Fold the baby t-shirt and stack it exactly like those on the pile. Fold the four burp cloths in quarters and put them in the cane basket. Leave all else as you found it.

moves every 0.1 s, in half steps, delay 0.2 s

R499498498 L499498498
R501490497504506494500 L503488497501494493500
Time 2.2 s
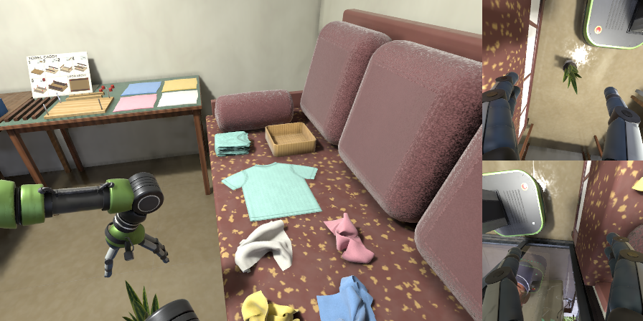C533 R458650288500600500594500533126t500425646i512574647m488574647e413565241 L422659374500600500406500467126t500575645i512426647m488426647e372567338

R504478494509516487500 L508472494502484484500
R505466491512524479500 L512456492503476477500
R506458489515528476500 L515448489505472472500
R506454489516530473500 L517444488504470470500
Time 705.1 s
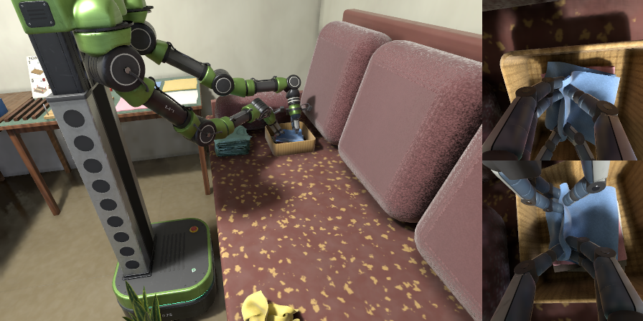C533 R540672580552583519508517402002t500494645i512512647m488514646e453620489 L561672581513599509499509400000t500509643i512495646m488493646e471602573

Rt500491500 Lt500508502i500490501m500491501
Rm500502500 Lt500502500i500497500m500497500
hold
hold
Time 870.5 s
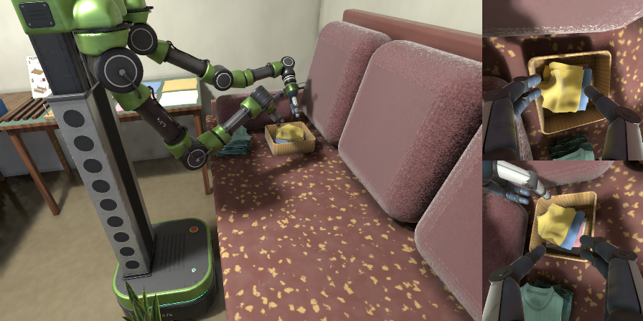C533 R533641554546579541534527410052t500465646i512534647m488534646e446632469 L561650587521596480495481402065t500542645i512459647m488459647e469600583

R493506479509492487500 L477522464514504511500t500488500i500512500m500512500
R490508469513488481500 L468532449520506515500t500488500i500512500m500512500
R489510466515486480500 L466534445523506516500t500488500i500512500m500512500
R489510466515486480500 L465538443525506517500t500497499i500503499m500503499
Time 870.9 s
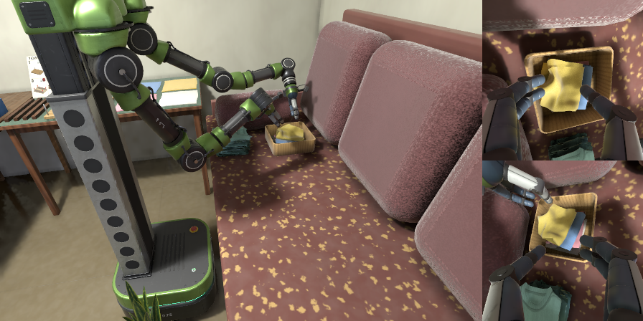C533 R532642553547576544538528412052t500465646i512534647m488534646e445633468 L559653584518597484495485401049t500533645i512467647m488467647e468602581

R490510467515486480500 L464538446525506517500t500488497i500509498m500509498
R490510467515486480500 L464538446523508518500t500499500i500501500m500501500
R489510470515488480500 L467538447521508517500t500491498i500507499m500507499
R492506477511492486500 L476534462517506512500t500501502i500501501m500501501
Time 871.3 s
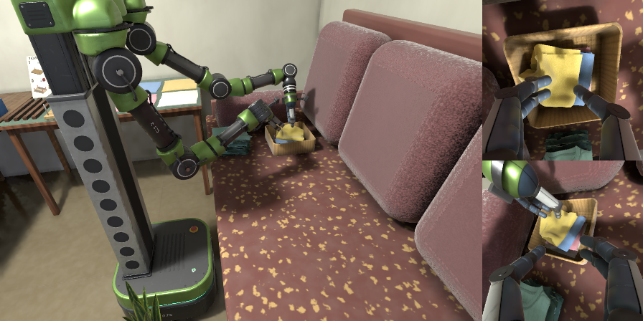C533 R531643547552565555549531418052t500465646i512534647m488534646e438637461 L553660574507600498491499400028t500522644i512477646m488477646e466608572

R494504487 L486532478t500495499i500504499m500504499
R498500495503498497500 L493532490t500488496i500509497m500509497
L496530495500500500500t500503501i500499501m500499501
L498530496
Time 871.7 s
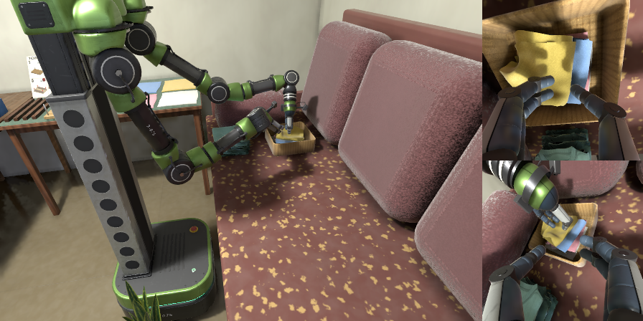C533 R530644545554559560554531422052t500465646i512534647m488534646e435638458 L550666570501600505489506401017t500516643i512482645m488482645e466610568

L497528497
L498528496
L497526497
L499518498
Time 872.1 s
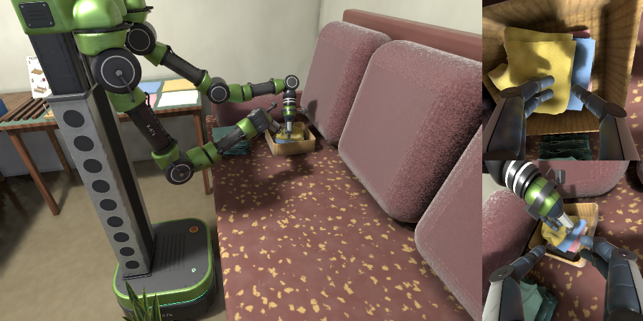C533 R530644545554559561554531422052t500465646i512534647m488534646e435638458 L550671569501600505489505401027t500523645i512479647m488479647e466610568

hold
L497502499
hold
hold
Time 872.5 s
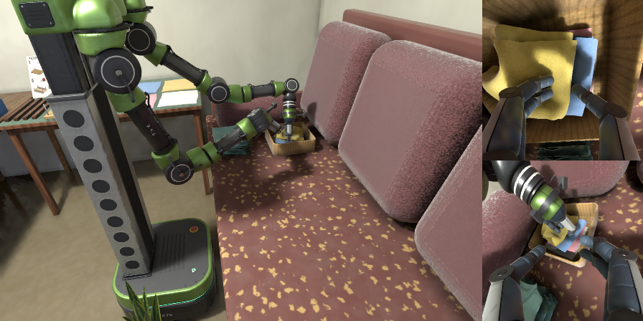C533 R530644545554559561554531422052t500465646i512534647m488534646e435638458 L550673569502600505489505401027t500523646i512479647m488478647e466610568

hold
L499500498t500495500i500505500m500505500
L498504496
L498504495t500495500i500506500m500505500
L497502493t500495500i500506500m500505500
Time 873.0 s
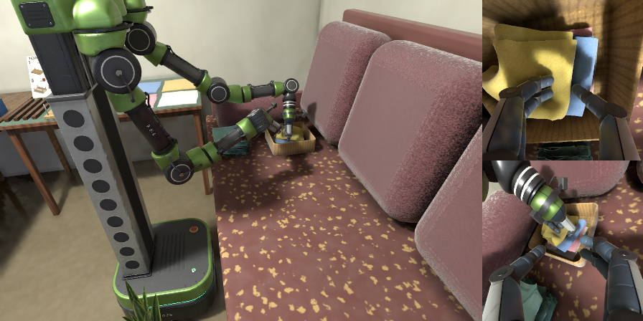C533 R530644545554559561554531422052t500465646i512534647m488534646e435638458 L550674569502600505489505401023t500521646i512481647m488480647e466610568

L498500490t500495500i500506500m500505500
L498498490t500495500i500506500m500505500
L498498490t500495500i500506500m500506500
L498498490t500495500i500506500m500506500
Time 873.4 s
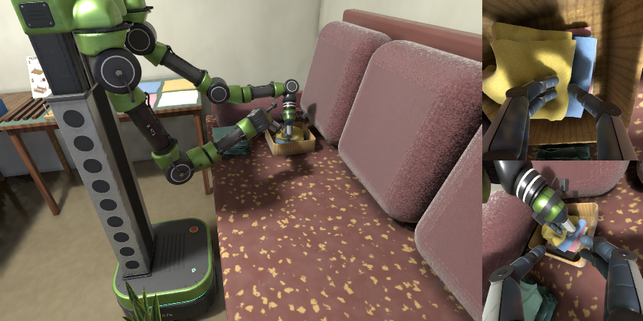C533 R530644545554559561554531422052t500465646i512534647m488534646e435638458 L550674568502600505489505401011t500515646i512487647m488486647e466610567

L497496488t500495500i500506500m500506500
L498496490t500495500i500506500m500506500
L497498493t500494499i500507499m500506499
Lt500494499m500507499
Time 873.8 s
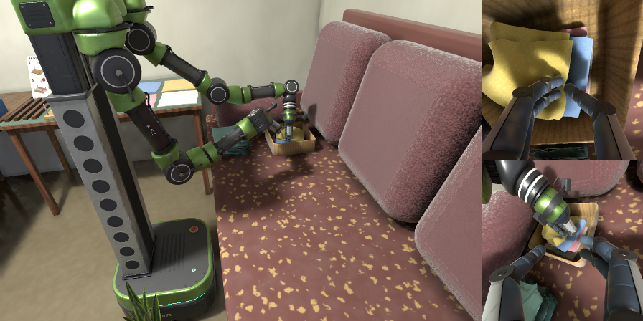C533 R530644545554559561554531422052t500465646i512534647m488534646e435638458 L550674567502600505489505401000t500510646i512493647m488492647e465611567

Lt500493499
Lt500489495i500510495m500509496
Lt500479488i500519490m500517491
Lt500472482i500525486m500523487
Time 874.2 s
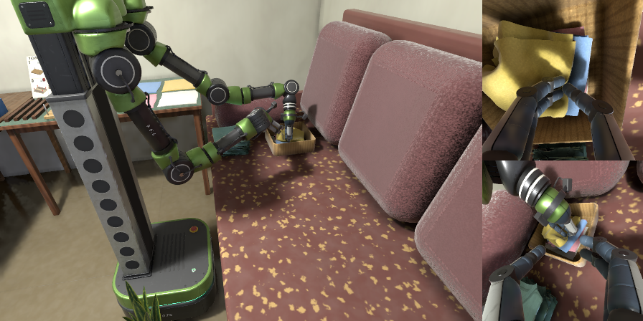C533 R530644545554559561554531422052t500465646i512534647m488534646e435638458 L549674566502600505489505401000t500507647i512495648m488495648e465611566

hold
hold
L498492496
L498488495
L497484493
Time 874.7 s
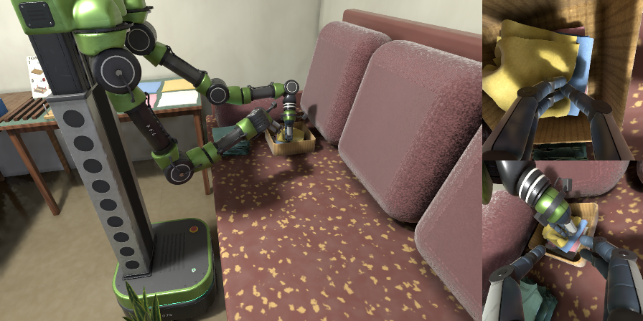C533 R530644545554559561554531422052t500465646i512534647m488534646e435638458 L549674566502600505489505401000t500505645i512497647m488497647e465611566

L497484493
hold
hold
hold
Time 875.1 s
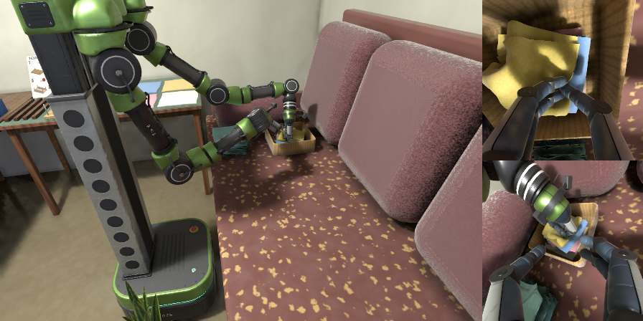C533 R530644545554559561554531422052t500465646i512534647m488534646e435638458 L549673565502600505489505401000t500505645i512497647m488497647e465611566

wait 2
L498496495
L497496488
L497496484
L496496482
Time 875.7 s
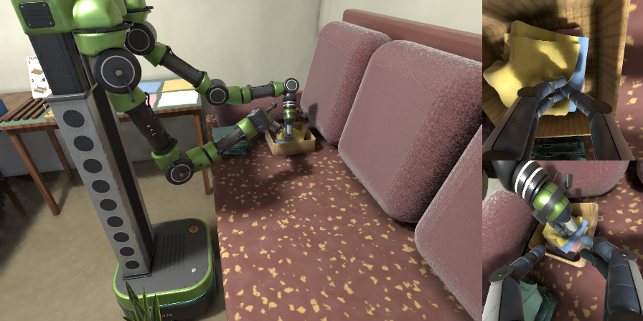C533 R530644545554559561554531422052t500465646i512534647m488534646e435638458 L549672565502600505489505401000t500505645i512497647m488497647e465612566

L496500482
L495502485
L496504486
L497504488
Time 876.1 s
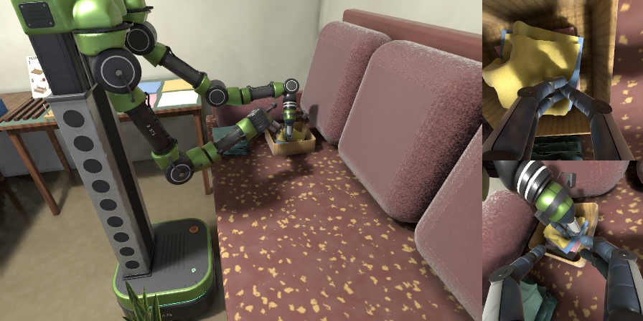C533 R530644545554559561554531422052t500465646i512534647m488534646e435638458 L549672562502600505489505401000t500505645i512497647m488497647e464612564

L498504490
hold
hold
hold
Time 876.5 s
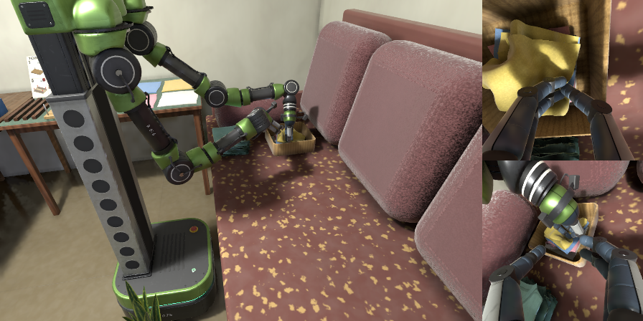C533 R530644545554559561554531422052t500465646i512534647m488534646e435638458 L549673560502600505489505401000t500505645i512497647m488497647e464613564

hold
Lt500480487i500517490m500515491
Lt500496495i500501496m500500497
Lt500513499i500487499m500487499
Lt500517501i500486500m500482501
L497496499t500517502i500482501m500482501
Lt500508501i500490501m500490501
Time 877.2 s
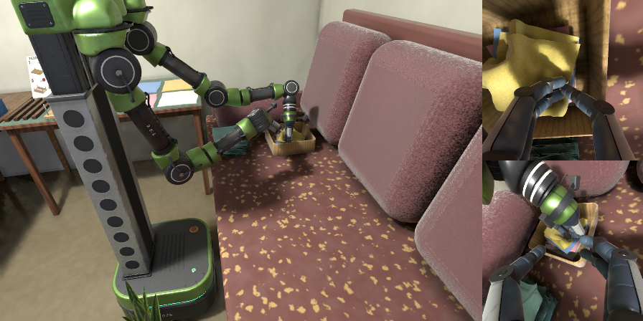C533 R530644545554559561554531422052t500465646i512534647m488534646e435638458 L549673560502600505489505401003t500511644i512491645m488491645e464613564

Lm500497500
Lt500499500i500499500
hold
L499498498
L498498496
